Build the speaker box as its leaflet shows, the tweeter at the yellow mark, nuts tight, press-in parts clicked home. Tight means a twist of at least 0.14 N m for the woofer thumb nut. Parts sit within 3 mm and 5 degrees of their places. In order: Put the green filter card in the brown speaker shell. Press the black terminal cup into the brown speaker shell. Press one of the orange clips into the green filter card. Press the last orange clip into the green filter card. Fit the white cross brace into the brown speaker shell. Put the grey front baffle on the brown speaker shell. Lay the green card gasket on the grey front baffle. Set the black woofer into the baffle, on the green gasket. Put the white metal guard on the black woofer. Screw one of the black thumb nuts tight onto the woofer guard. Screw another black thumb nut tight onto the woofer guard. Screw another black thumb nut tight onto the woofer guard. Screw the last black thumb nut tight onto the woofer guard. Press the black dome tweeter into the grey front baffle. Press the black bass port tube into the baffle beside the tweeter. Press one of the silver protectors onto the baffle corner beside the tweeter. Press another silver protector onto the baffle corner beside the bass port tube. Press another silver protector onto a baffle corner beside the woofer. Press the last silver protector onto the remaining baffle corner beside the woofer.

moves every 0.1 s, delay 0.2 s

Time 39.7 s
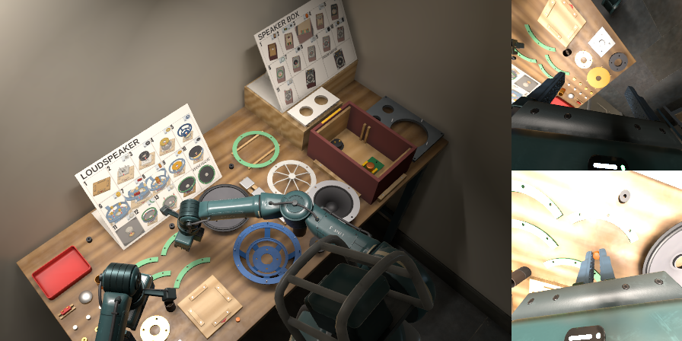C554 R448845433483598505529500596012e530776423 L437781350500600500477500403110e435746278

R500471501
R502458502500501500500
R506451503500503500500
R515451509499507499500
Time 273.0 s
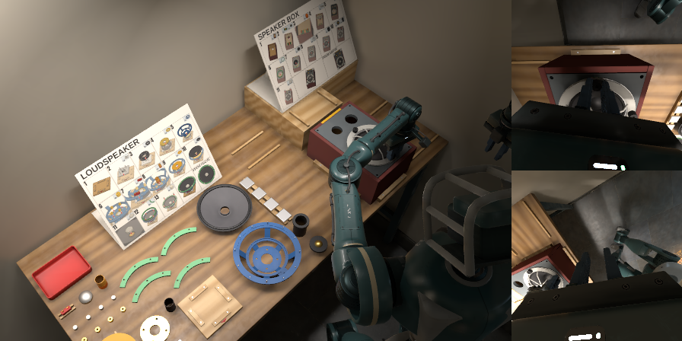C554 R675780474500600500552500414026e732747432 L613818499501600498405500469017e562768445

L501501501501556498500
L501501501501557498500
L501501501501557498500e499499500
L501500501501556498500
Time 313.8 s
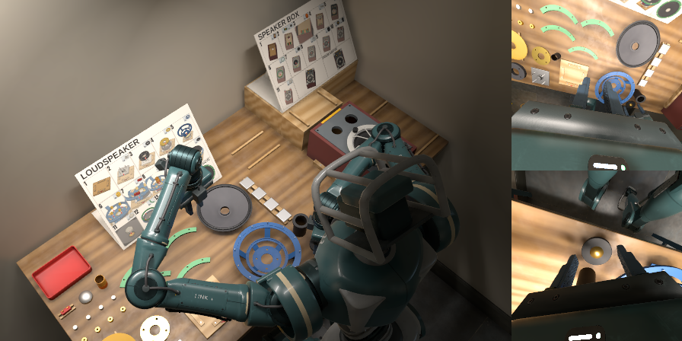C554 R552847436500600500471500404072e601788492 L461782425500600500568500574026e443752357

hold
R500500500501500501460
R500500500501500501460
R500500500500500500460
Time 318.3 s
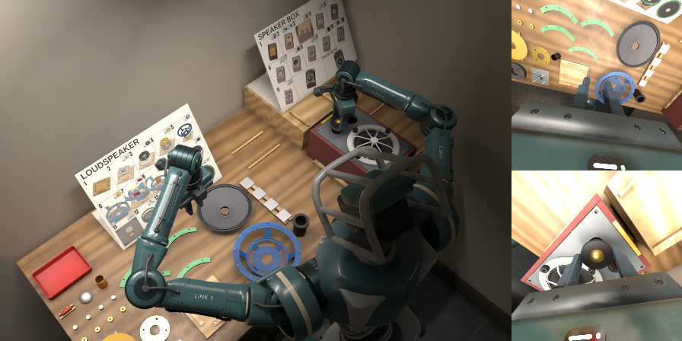C554 R572810531500600500476500597056e634767492 L461782425500600500568500574026e443751357

R500510500
hold
hold
hold
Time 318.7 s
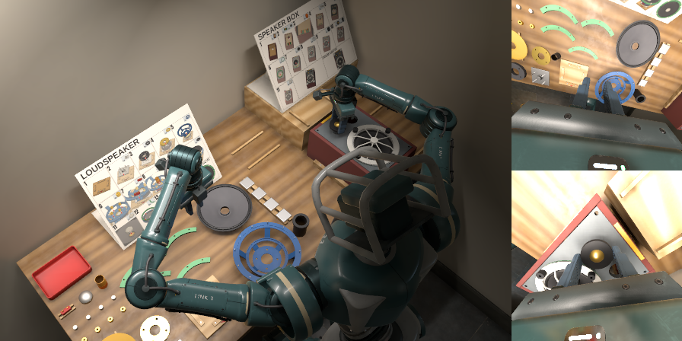C554 R572814531499600500476500597056e635768492 L461782425500600500568500574026e443751357

hold
R499507500
R499515500
R499516500
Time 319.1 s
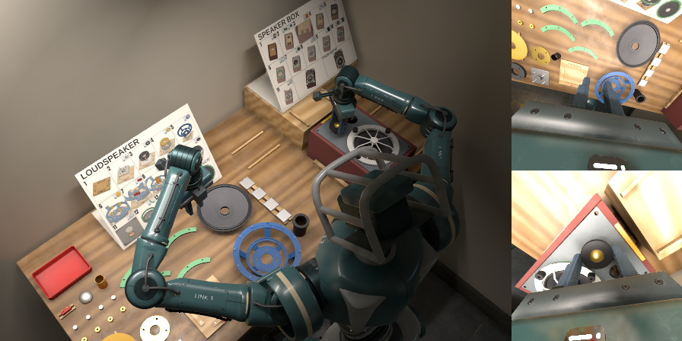C554 R572815531499600500476500597056e635769492 L461782425500600500568500574026e443751357

R499511500
R499511500
R499514500
hold
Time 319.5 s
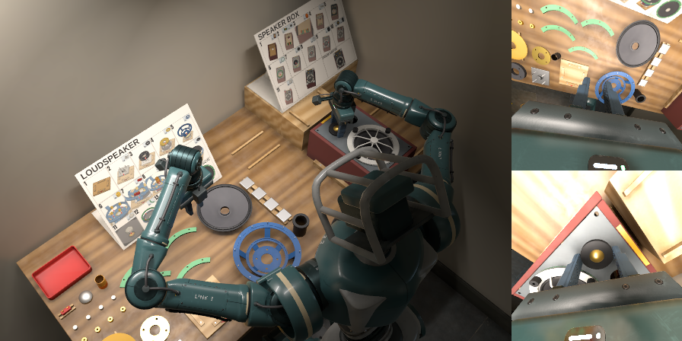C554 R572819531499600500476499597056e635770492 L461782425500600500568500574026e443751357

R499512500
R499508500
R499503500
R499499500
R499496501
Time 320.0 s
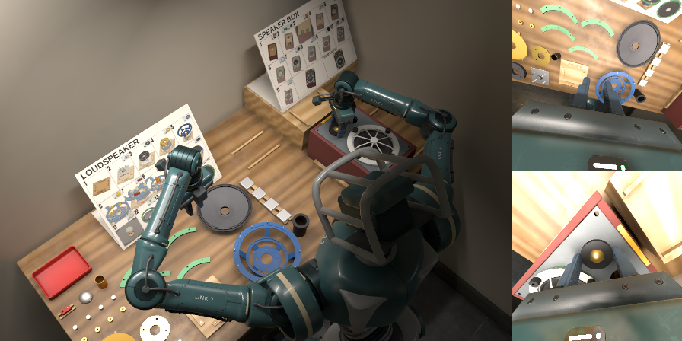C554 R572819531499600500476499597056e635771492 L461782425500600500568500574026e443752357

R499495501
hold
hold
R499496500500499501510
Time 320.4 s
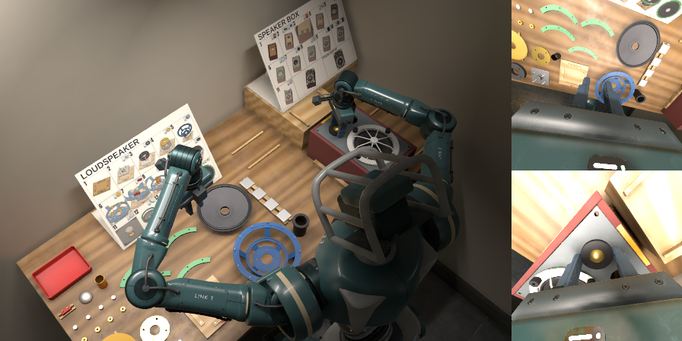C554 R572819531499600500476500597056e635771492 L461782425500600500568500574026e443752357

hold
R500498500500500500500
hold
R499494498500499500500
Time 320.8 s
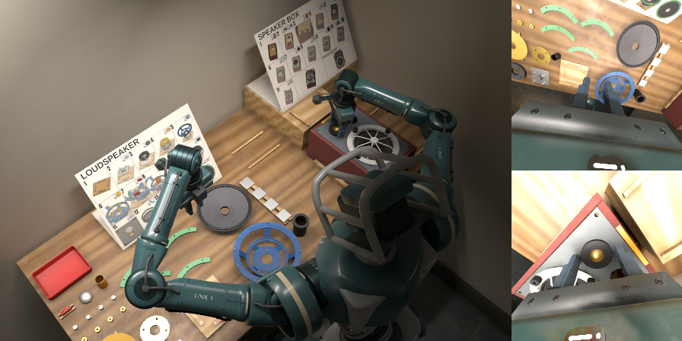C554 R571818531498600500476499597066e635770492 L461782425500600500568500574026e443751357

R497483493500497500500
R493481482500493500500
R486489467500488499500
R482497457500484499500
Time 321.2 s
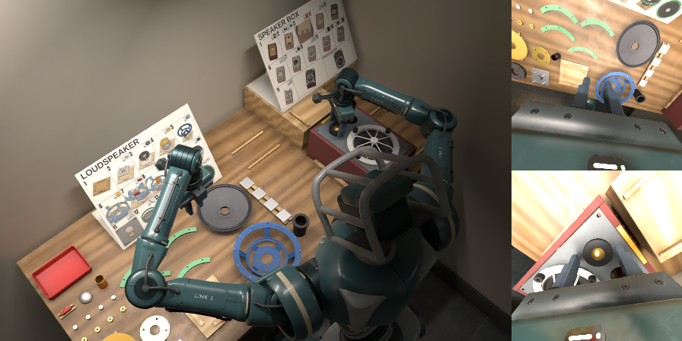C554 R570813529498600500473499596066e636768492 L461782425500600500568500574026e443751357

R480502454500483500500e496498501
R481504454499483500500e496498501
R480504453499482500500
R480505452499482500500
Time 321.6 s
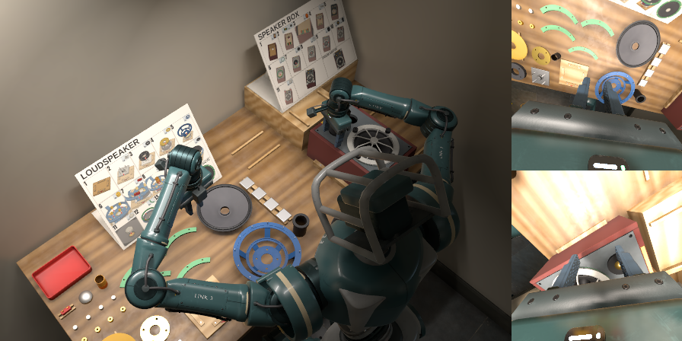C554 R563812511499600501451499587066e634768492 L461782425500600500568500574026e443752357

R480505453500483500500
R480505454500483500500
R480504454499482500500
R480504453499482500500
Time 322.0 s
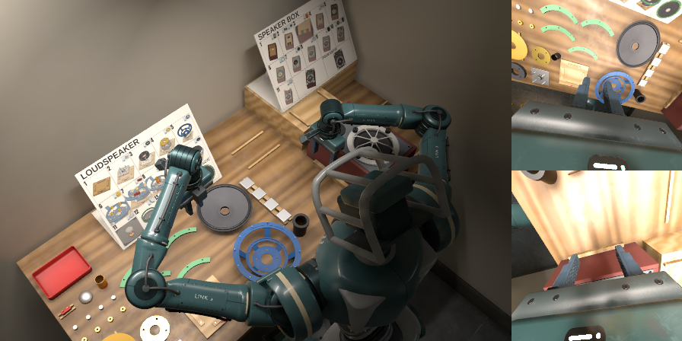C554 R554814490499600501430499572066e627768494 L461782425500600500568500574026e443752357

R480504453500483500500
R480505453500483500500e464499501
R480506455499483500500e463497499
R482512457499483500500e464503498
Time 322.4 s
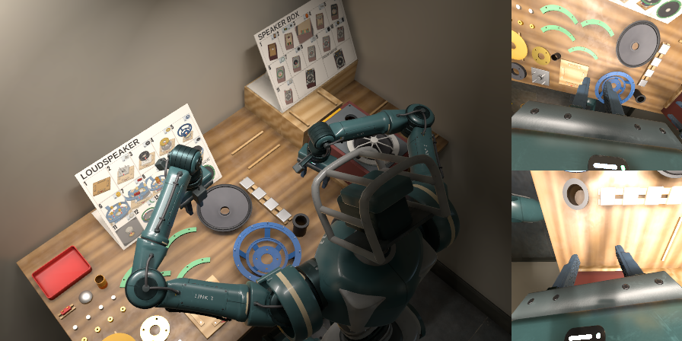C554 R546816470500600501414499551066e614769495 L461782425500600500568500574026e443752357

R485522463500486500500
R489529474500490500500
R494529487
R498520496
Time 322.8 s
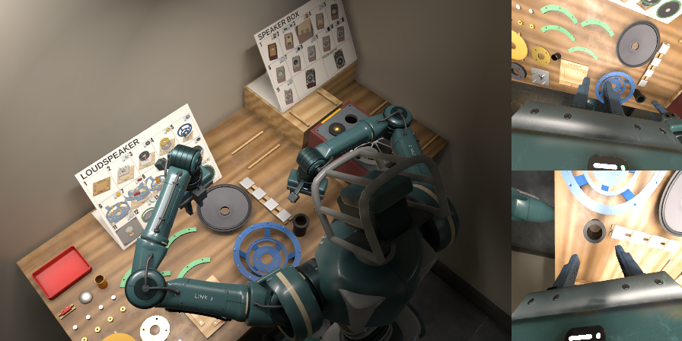C554 R538823453500600501405500530066e600772493 L461782425500600500568500574026e443752357

R500509499
hold
R500500501500499500500
hold
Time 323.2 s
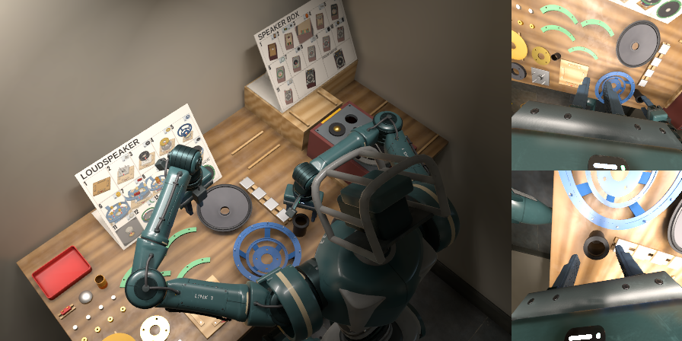C554 R537830451500600500404500528066e599775493 L461782425500600500568500574026e443752357

hold
R501508500500501501500
R501516500500502501500
R501519500
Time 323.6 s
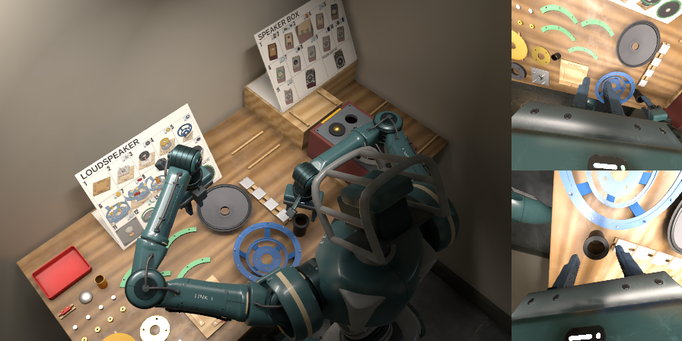C554 R537830451500600500404500527066e599775493 L461782425500600500568500574026e443752357

R500515500
R500509499
hold
R500500500
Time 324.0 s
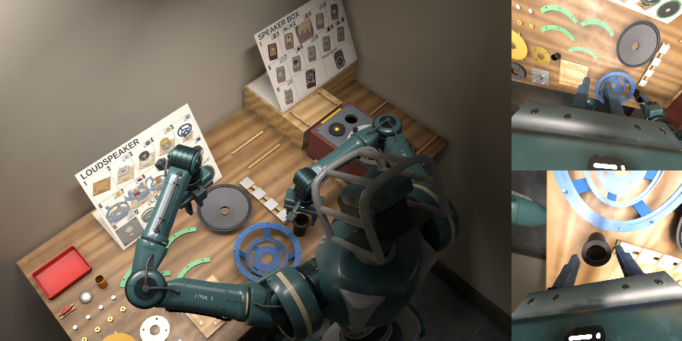C554 R538837451499600500404499529066e600779493 L461782425500600500568500574026e443752357

R500499500500500501460
R500499500500500501460
R500500500500500500460
R500500500500500500460
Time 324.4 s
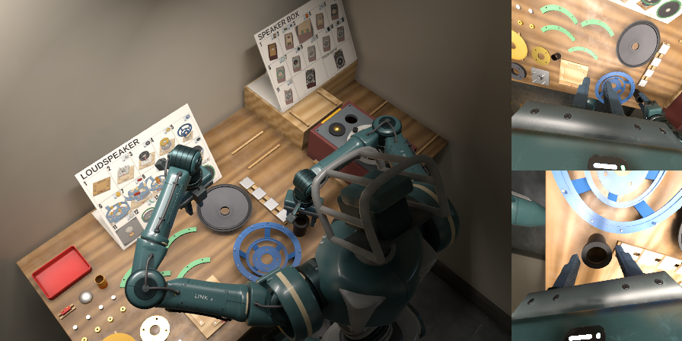C554 R538838451499600500404499529061e600779493 L461782425500600500568500574026e443752357

R500499500500500500490
R500491500500500500490
R500482500500500500490
R500479500
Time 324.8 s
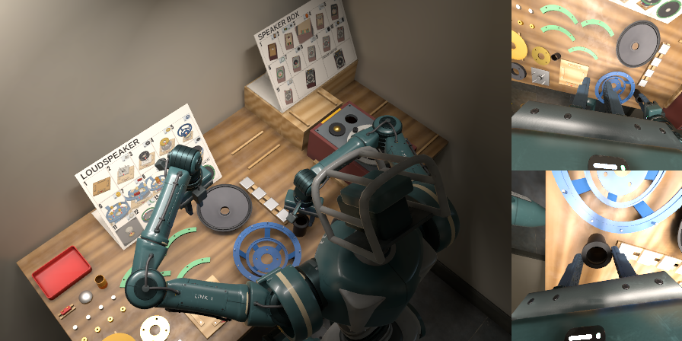C554 R538838451499600500404499529053e600779493 L461782425500600500568500574026e443752357

R500482501
R500489501
R500496500
hold
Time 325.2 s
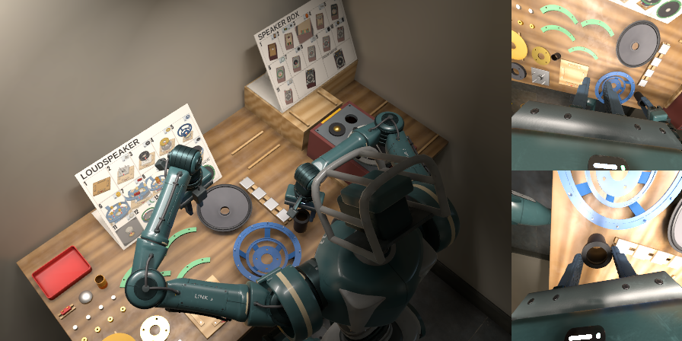C554 R538830451498600500404498529053e600775493 L461782425500600500568500574026e443752357

R500500500
R500498500
R500486500
R500472500
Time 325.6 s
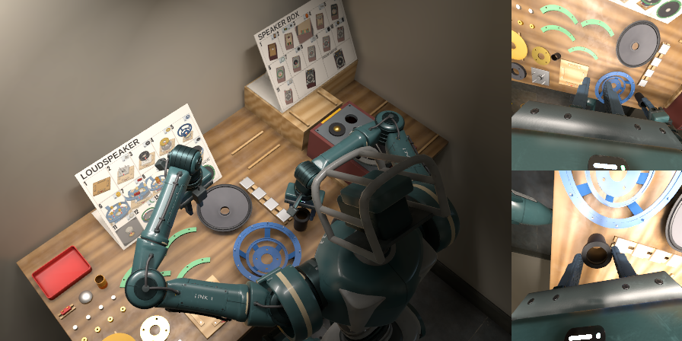C554 R538829451499600500404499529053e600775493 L461782425500600500568500574026e443752357

R500459500
R501452502500501499500
R503449507500503499500
R507451514500506499500
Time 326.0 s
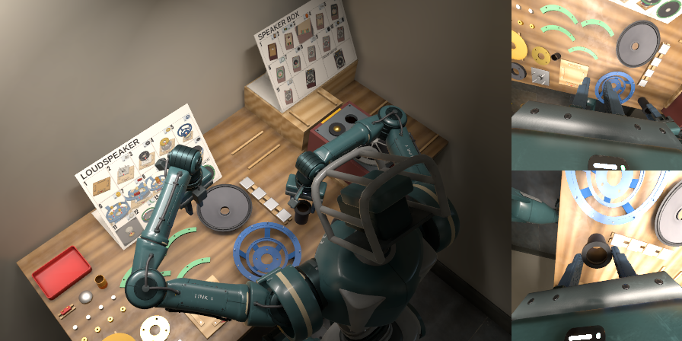C554 R538813451499600500404499529053e600766493 L461782425500600500568500574026e443752357

R512459525500512500500e522475499
R517469534501516500500e533472498
R521480541501519500500e539481498
R523489545500522500500
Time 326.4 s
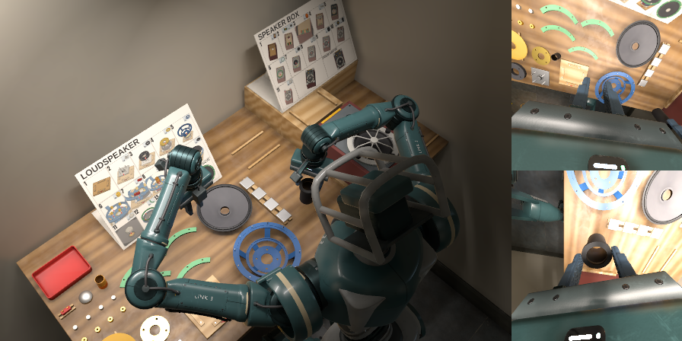C554 R542796459499600500409499541053e605758493 L461782425500600500568500574026e443752357

R524496547500523499500
R524499548500523499500
R524500547500522500500
R524500547501522500500
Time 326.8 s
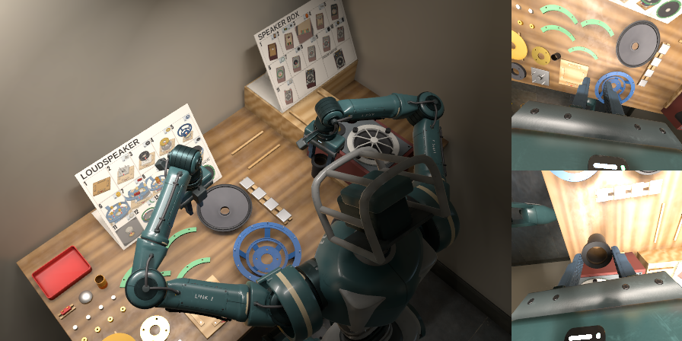C554 R553792481499600500430500571053e624755493 L461782425500600500568500574026e443752357

R524500546501522499500
R524500547501523499500
R524500547501523500500
R524500546501522500500e513500496
